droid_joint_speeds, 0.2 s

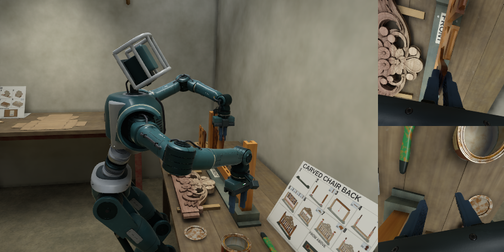R joints 89 75 -102 110 -95 78 97, 400 -370 840, 0 0 -100, -88 -48 0, 50. L joints 113 29 -115 92 -70 77 -34, 489 129 950, 0 0 -100, 100 0 0, 9. Torso joints 343. Base. Camera 30 -1269 1419, 18 95 -27, 98 -19 2

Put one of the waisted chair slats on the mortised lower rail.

[0.00, 0.01, 0.00, 0.01, 0.00, 0.00, 0.00, 0.55, 0.01, 0.00, 0.00, 0.01, 0.00, 0.00, 0.01, 0.77, 0.000, 0.000, 0.000, 0.00]
